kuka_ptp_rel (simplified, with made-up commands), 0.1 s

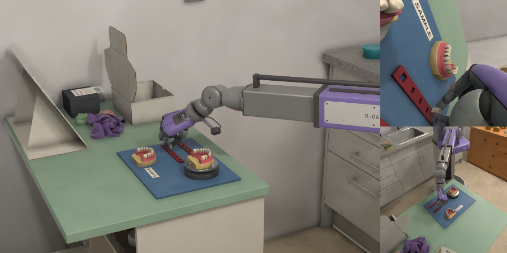R joints 36 87 188 11 -39 -64, 721 -469 39, 11 -56 -82, 98 19 0, 0, tips 15 39 123, 18 59 121, 6 37 87, -8 31 78, -18 32 70. Torso joints 599. Base. Camera 889 1336 812, -12 -92 -37, -99 14 -2

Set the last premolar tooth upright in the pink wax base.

; hold
